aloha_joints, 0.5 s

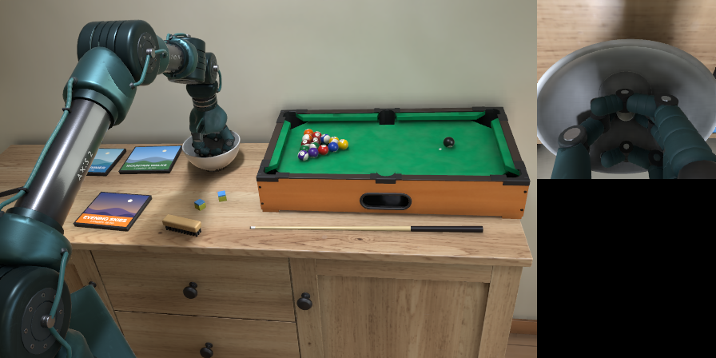R joints -42 63 60 -4 51 -91, 585 526 31, 5 11 -99, -73 69 4, 20, tips 0 -22 147, 35 -21 107, 12 14 147, -12 18 148, -35 -21 107. Camera 77 -590 727, 42 72 -55, 82 -57 -11
[-0.727, 1.098, 1.047, -0.077, 0.887, -1.595, 0.16, 0.000, -0.022, 0.147, 0.035, -0.021, 0.107, 0.012, 0.014, 0.147, -0.012, 0.018, 0.148, -0.035, -0.021, 0.107]

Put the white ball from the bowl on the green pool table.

[-0.722, 1.027, 1.059, -0.084, 0.945, -1.591, 0.13, 0.000, -0.020, 0.147, 0.035, -0.021, 0.106, 0.012, 0.011, 0.146, -0.012, 0.019, 0.148, -0.035, -0.021, 0.106]
